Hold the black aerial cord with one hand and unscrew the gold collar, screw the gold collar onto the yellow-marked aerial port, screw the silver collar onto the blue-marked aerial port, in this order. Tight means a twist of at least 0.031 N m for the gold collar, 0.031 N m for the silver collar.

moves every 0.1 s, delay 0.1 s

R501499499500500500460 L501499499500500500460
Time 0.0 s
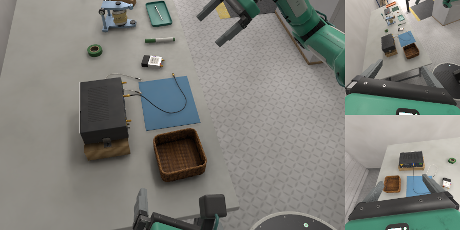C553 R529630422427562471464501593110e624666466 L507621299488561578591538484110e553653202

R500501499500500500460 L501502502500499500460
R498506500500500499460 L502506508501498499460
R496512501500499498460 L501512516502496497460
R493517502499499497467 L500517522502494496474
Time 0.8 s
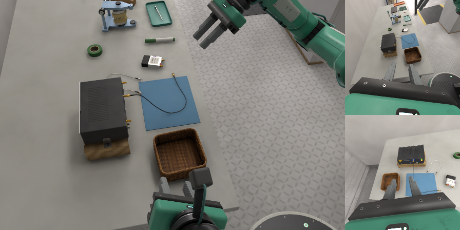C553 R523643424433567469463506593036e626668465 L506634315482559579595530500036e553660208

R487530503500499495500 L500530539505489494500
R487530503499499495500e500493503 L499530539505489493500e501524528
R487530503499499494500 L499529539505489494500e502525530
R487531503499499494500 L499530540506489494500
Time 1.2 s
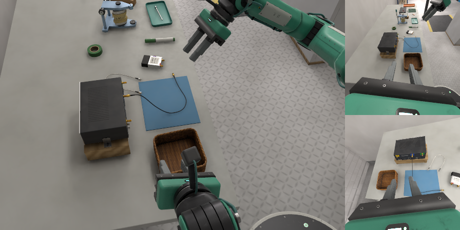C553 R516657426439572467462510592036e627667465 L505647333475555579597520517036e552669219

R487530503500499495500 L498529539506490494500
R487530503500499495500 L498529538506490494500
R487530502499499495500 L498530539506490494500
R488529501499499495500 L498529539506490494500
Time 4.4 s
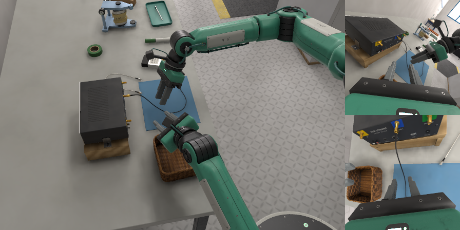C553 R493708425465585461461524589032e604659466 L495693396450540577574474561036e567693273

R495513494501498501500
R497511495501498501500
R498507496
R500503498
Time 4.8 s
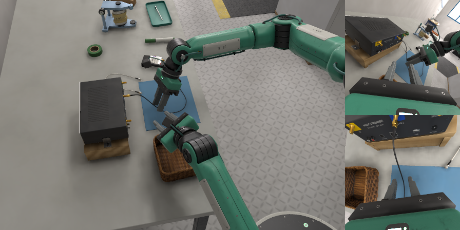C553 R491715423465585461458523588032e602665463 L495693396450540577574474561036e567693273

hold
R501499499
R501499499500500500468
hold
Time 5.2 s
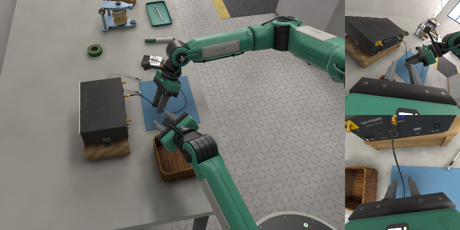C553 R491716423465585461458522588032e601666463 L495693396450540577574474561036e567693273

hold
hold
hold
hold
R501494496501503500500
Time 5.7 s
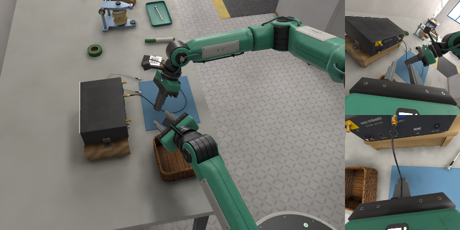C553 R490716423465585461458523588001e601666463 L495693396450540577574473561036e567693273

R501490491501506500500
R500485487501509500500 L502498498
R500482484501512500500
R499480483501514500500
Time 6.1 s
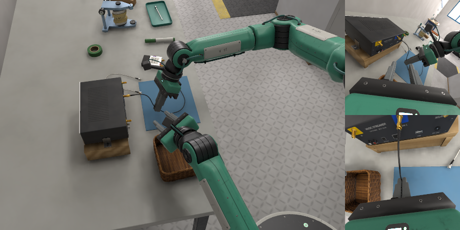C553 R490713420462586465465522591001e601664464 L496693396450540577574474561036e567693273

R498480482500514499500
R498480482500513500500
R498481482500513500500
R498481482500513500500
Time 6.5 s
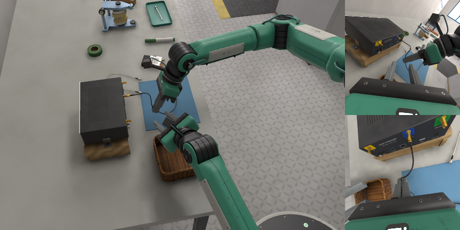C553 R489705412456586474484521596001e599664463 L496693395450540577574473561036e567693273

R497480482500513501500
R496480482500513501500
R496482483500513501500
R497485484499511501500
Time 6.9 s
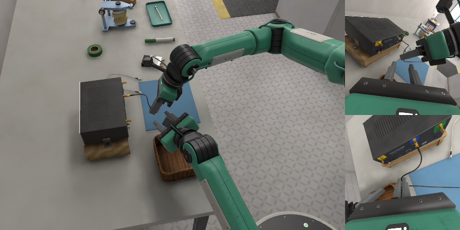C553 R488697406451586483504521598001e594667460 L496693395450540577574474561036e567693273

R497486485499507502500
R499489487499503502500 L501498498
R499492487498500501500 L501498496
R499494487 L501498495
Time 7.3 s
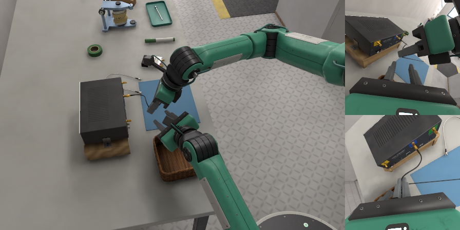C553 R487694404449586491517520597001e590670457 L496693397450540577574474561036e567693273

hold
R500494488
hold
hold
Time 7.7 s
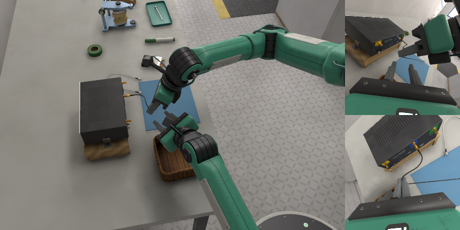C553 R486694403450586492517519597001e589670457 L495693396450540577574474562036e567694273

R501494490
hold
R500494489
R500494489 L502498498501500500494
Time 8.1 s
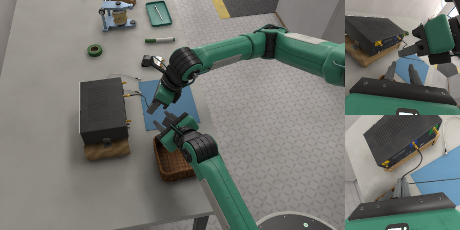C553 R487693403450586492517519597001e589670457 L495693396450540577574474562036e567693273

R502499498497499498500 L503499500502501498500
R505503506497498494500 L505501506503501496500
R507504511496497490500 L508501511505501494500e498497505
R509504511495496487500 L510502511507501493500e495495501
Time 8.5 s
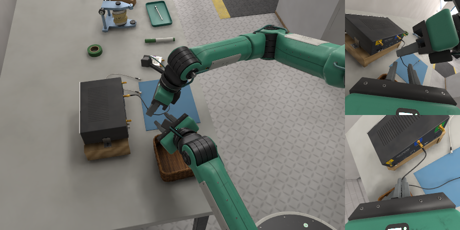C553 R487693401453587487515522596001e589669457 L496693396452539579574470560030e567693273

R509503509495495485500 L510502509508501492500e496496501
R509502508495495485500 L509502508508502491500
R510502507495495485500 L510502508507502491500e498496502
R512501508495495485500 L510502509507502491500e494493501
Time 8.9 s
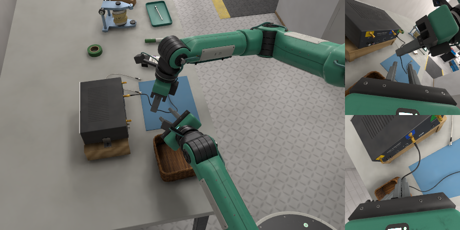C553 R490695406473594478514527595001e587668457 L500694401458536584571455554030e566693274

R513501509495495485500 L510501510507502491500e495494502
R513500508495496486500 L510502509507502491500e498497504
R512499506496497488500 L509501507506502492500
R510498504497497491500 L507501505504501494500
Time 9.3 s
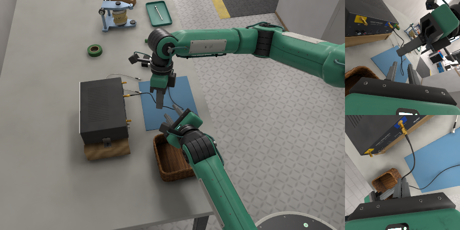C553 R495696410495595469514531594001e583667456 L504696406465532588565440547030e565691275

R506498502499498495500
L502499500
hold
hold
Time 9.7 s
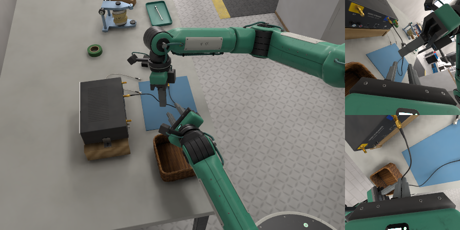C553 R497696412505594467514533594001e582667455 L505696407468531590562435544030e566691275

hold
hold
hold
hold
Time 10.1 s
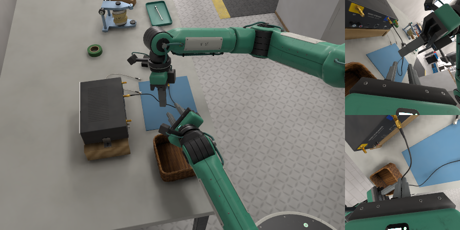C553 R497696412504594467514532594001e582667455 L505696407468531590562435544030e566691275

hold
hold
hold
hold
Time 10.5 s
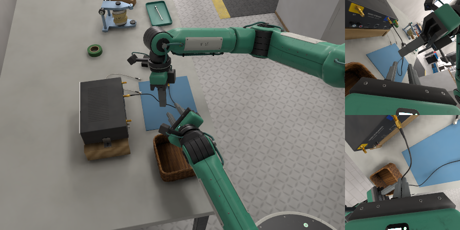C553 R497696412504594467514532594001e582667455 L505696407468531590562435544030e566691275

hold
hold
hold
hold
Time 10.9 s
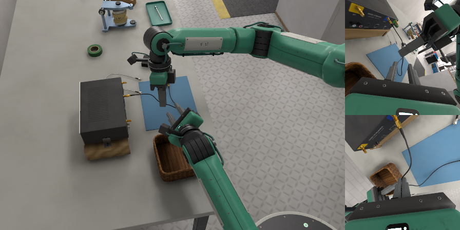C553 R497696412504594467514532594001e582667455 L505696407468531590562435544030e566691275

hold
hold
hold
hold
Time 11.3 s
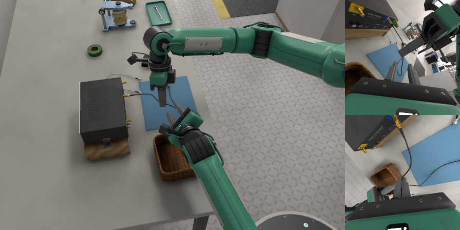C553 R497696412504594467514532594001e582667455 L505696407468531590562435544030e566691275

hold
hold
hold
Le495495499
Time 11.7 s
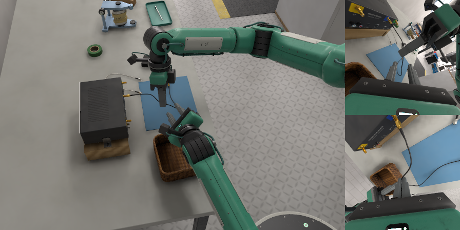C553 R497696412504594467514532594001e582667455 L505696407468531590562435544030e566691275

Le488488495
Le482481492
Le480478492
L502499499500501499496e482479494
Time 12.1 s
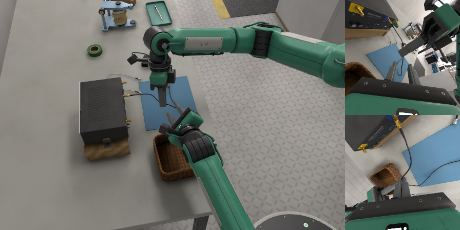C553 R497696412504594467514532594001e582667455 L505696407468531590562435545030e562687273

L501500501e487483499
L500500504501500499500e493487504
L500501508501499498500e497490510
L499502510501499498500
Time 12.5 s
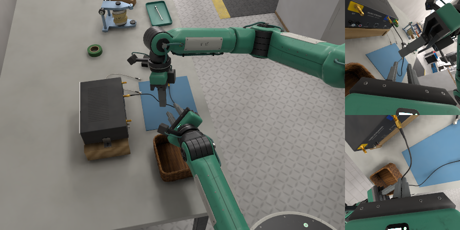C553 R497696412504594467514532594001e582667455 L505697408469531590561434544026e557681272

L498503511501499498500
L498503510501499498500
L499502508501499498500
L500501505
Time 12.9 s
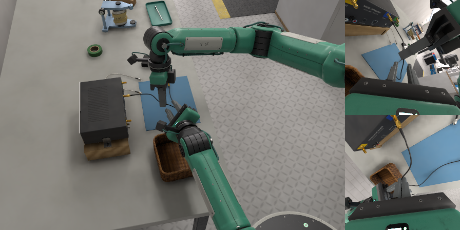C553 R497696412504594467514532594001e582667455 L503699413468530590558432544026e557679277

L501499502
hold
hold
L502499499500500500474
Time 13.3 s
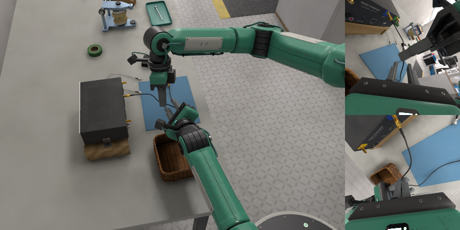C553 R497696412504594467514532594001e582667455 L503699415468530590557431544026e557678279

hold
hold
hold
hold
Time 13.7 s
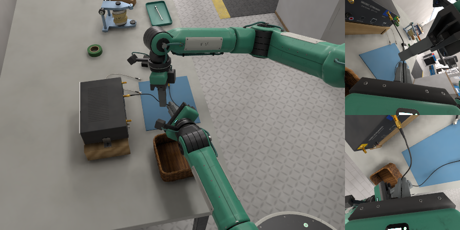C553 R497696412504594467514532594001e582667455 L503699415468530590557431544001e557678279

hold
hold
hold
L503498499
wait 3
R501499499500500500519
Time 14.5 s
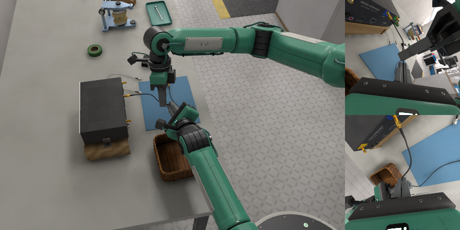C553 R497696412504594467514532594001e582667455 L503699415468530590557431544001e557678279

hold
hold
hold
R501496500
